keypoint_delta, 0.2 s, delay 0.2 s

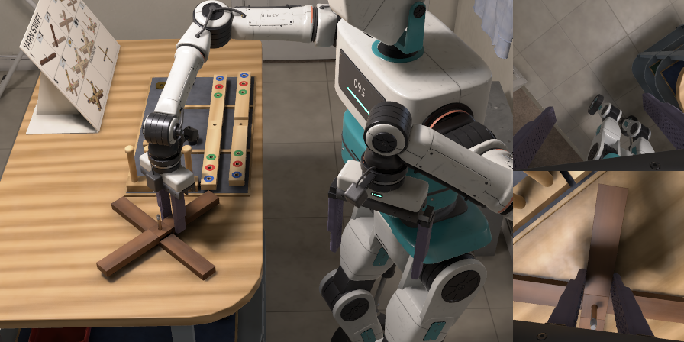R -222 1257 1314, 0 100 0, 70 0 -71, 35. L 165 966 920, 0 100 0, -89 0 46, 128. Base. Camera 1287, -2 65 76, 100 3 0

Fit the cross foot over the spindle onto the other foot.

R500511500507499493493499507 L500500500 B500500500
